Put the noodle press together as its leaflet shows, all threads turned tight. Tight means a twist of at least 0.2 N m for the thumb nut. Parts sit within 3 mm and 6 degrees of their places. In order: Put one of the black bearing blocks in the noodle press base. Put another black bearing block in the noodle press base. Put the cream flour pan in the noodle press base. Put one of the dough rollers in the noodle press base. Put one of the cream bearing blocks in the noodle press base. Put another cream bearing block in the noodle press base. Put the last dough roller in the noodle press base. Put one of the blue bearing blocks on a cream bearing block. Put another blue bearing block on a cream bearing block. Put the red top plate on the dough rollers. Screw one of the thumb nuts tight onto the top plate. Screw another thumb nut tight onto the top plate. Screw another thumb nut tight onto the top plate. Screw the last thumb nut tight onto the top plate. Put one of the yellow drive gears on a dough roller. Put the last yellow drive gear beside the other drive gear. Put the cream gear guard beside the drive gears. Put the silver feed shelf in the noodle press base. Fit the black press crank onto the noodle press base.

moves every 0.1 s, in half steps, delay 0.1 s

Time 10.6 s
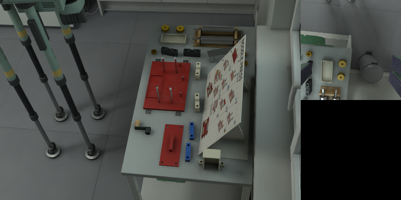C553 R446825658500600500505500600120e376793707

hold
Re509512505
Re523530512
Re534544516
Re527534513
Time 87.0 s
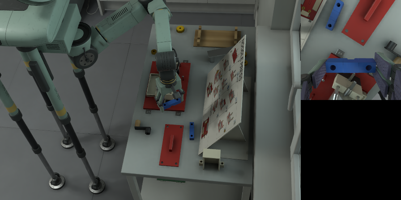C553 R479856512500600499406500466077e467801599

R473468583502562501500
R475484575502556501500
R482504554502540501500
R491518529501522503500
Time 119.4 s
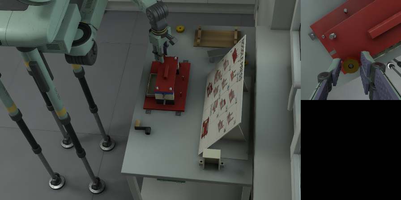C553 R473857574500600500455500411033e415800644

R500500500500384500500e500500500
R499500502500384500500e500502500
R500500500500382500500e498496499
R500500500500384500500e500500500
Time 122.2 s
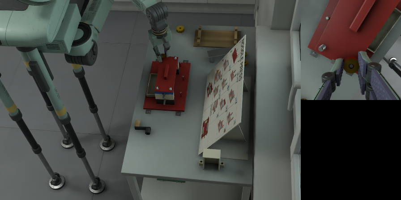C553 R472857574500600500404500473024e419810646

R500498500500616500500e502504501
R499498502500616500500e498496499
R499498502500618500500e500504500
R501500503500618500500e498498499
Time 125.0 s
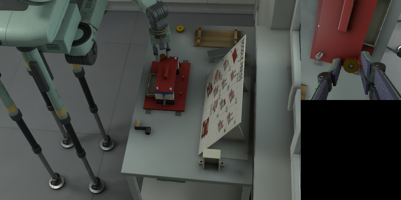C553 R472857574500600500405500468033e415800644

R502500501500382500500e500500500
R500500500500384500500e498496499
R500500500500386500500e500500500
R499500502500384500500e500502500
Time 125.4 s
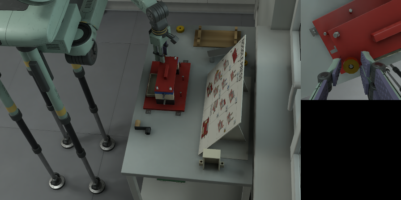C553 R473857574500600500455500411033e415799644

R500500500500384500500e498498499
R500500500500384500500e500500500
R499500502500382500500e496494498
R499500502500382500500e500500500
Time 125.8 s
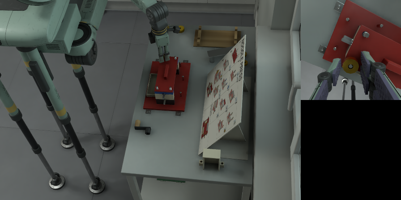C553 R473857575500600500550500413033e414799644

R500500500500384500500e503510504
R500500500500384500500e501500498
R500500500500384500500e499494497
R498498499500384500500e497490496
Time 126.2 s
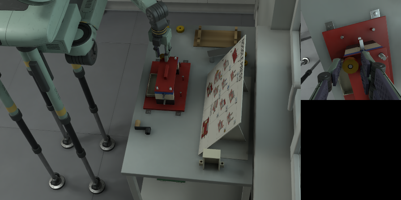C553 R473857575500600500596500472033e414799644

R498500499500392500482
R500500500500428500500
R500500500500476500500
R502500501500542500500
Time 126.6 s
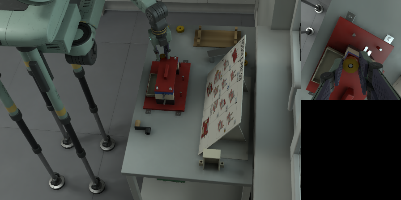C553 R472857574500600500594500534025e412794642

R504500502500592500500e522552514
R504500502500614500500
R502500501500620500500
R503500499500622500500
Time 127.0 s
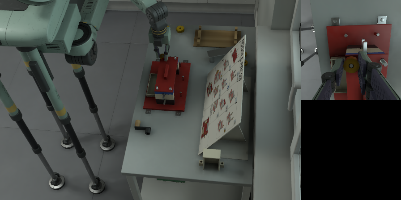C553 R472857575500600500595500470024e415802644

R503500499500620500500e515534506
R503500499500620500500e510522503
R503500499500618500500e502506501
R503500499500616500500e502504501
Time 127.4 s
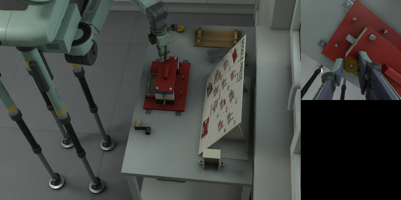C553 R472857575500600500527500404024e419810646

R503500499500620500500e498494499
R503500499500618500500e502504501
R501500498500622500500e500500500
R501500498500618500500e503502499
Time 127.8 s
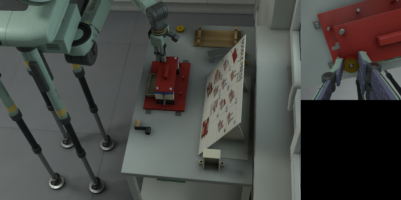C553 R472857575500600500442501419024e419810646

R501500498500618500500e498494499
R501500498499618502500e504506500
R500500500499618502500e500500500
R500500500500620500500e497498501
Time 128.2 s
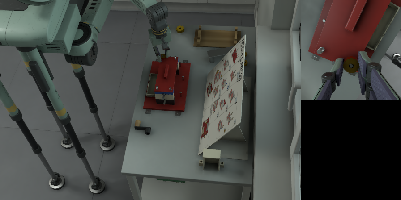C553 R472857574500600500402500483024e419811646

R500500500500620500500e500500500
R500500500500618500500e502506501
R500500500500616500500e503504499
R499500502500620500500e496492498
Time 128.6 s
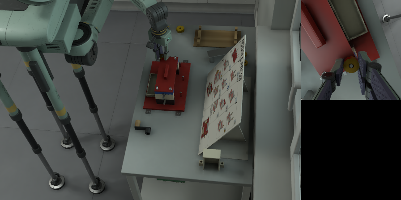C553 R472857574500600500432500573024e419811646

R499500502500620500500e501500498
R499500502500618500500e500502500
R501500503500618500500e502506501
R501500503500618500500
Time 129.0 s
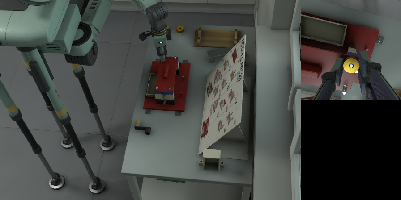C553 R472857574500600500515500599024e419811646

R501500503500610500500
R501500503500570500500
hold
R502500501500504500500
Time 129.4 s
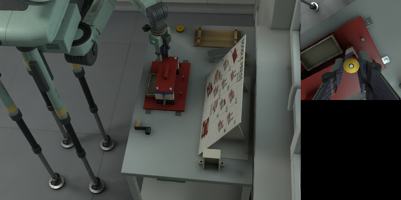C553 R472857574500600500562500578024e422818646

hold
hold
R501500503500494500510
R501500503500482500509
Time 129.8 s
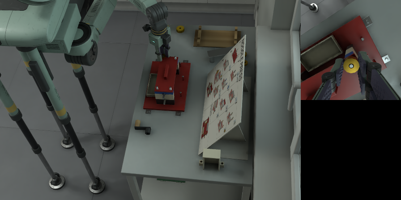C553 R472857574500600500562500578026e422818646

R502500501500444500500
R501500498500406500500e484454496
R499500497500386500500
R498500499500384500500
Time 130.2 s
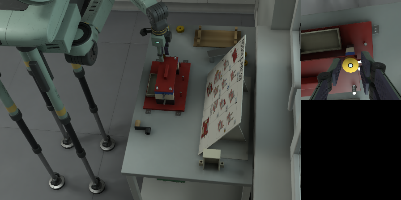C553 R472857574500600500506500600033e419810646

R500498500500384500500
R500500500500386500500e477442488
R500500500500384500500e486466492
R500500500500384500500e492484498
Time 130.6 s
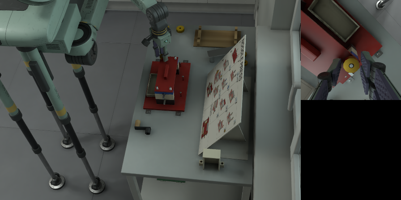C553 R472857574500600500427499568033e415800644

R502500501498386499500e500504500
R502500501500382500500e497500501
R500500500500382500500e501500498
R500498500500384500500e502504501
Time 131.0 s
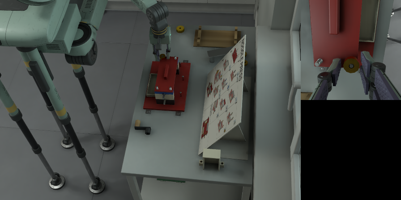C553 R473857574500600500400500500033e415799644

R500500500501384498500e498496499
R500500500500384500500e500500500
R500500500500384500500e504506502
R502500501500384500500e502502501
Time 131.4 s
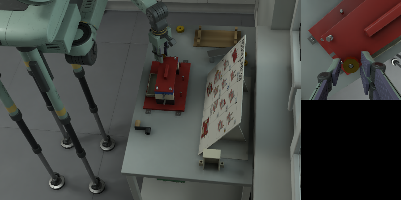C553 R473857574500600500445500417033e415800644

R500500500500384500500e502504501
R500500500500382500500e496494498
R500500500500384500500e500500500
R499500502500384500500e500502500
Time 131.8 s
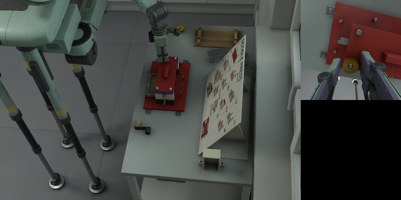C553 R473857574500600500519500402033e414799644

R500500500500384500500e500500500
R500500500500384500500e500500500
R500500500500384500500e496494498
R499500502500384500500e500502500
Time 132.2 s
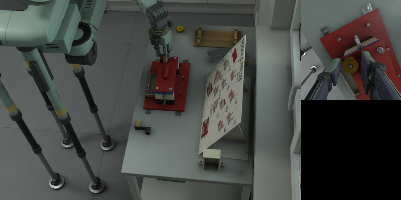C553 R473857574500600500592500461033e414799644

R499500502500384500500e496492498
R500500500500392500482
R498500499500428500500
R498500499500480500500
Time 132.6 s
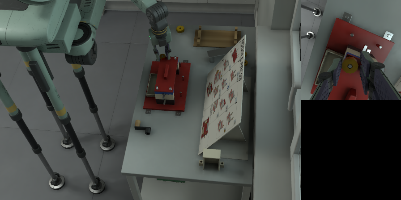C553 R472857575500600500594500533026e412794642

R502500501500540500500
R502500501500590500500
R503500499500614500500e523560517
R503500499500618500500
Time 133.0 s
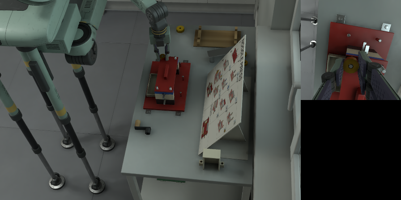C553 R472857575500600501598500480024e415802644

R503500499500620500500
R500500500500620500500
R500500500499616502500e507520504
R500500500499618502500e505506498
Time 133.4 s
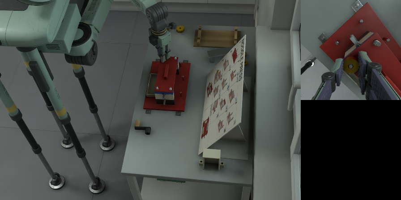C553 R472857575500600500555500417024e419810646

R500500500500616500500e503504499
R500500500500620500500e498494499
R500500500500618500500e500500500
R500500500500618500500e500500500
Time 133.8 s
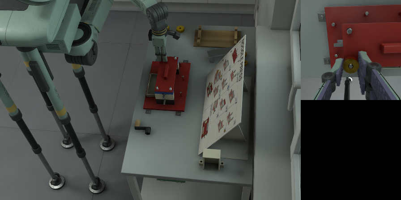C553 R472857574500600500471500404024e419811646

R500500500500618500500e503504499
R500500500500618500500e498494499
R500500500500616500500e503504499
R500500500500620500500e501498498
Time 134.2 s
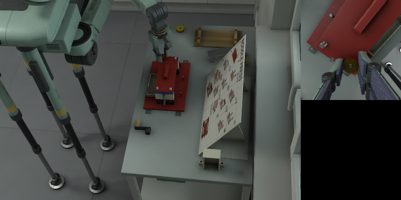C553 R472857574500600500408500461024e419811646

R502500501500620500500e500502500
R502500501500618500500e498494499
R502500501500616500500e502504501
R502500501500618500500e500500500
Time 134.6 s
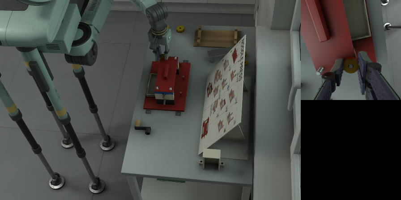C553 R472857574500600500418500557024e419811646

R502500501500618500500e498496499
R502500501500618500500e497496501
R502500501500618500500e502504501
R502500501500618500500e502504501
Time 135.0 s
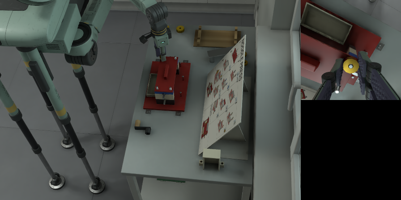C553 R472858574500600500481500598024e419811646

R502500501500618500500
R502500501500612500500e515534501
R502500501500572500500
hold
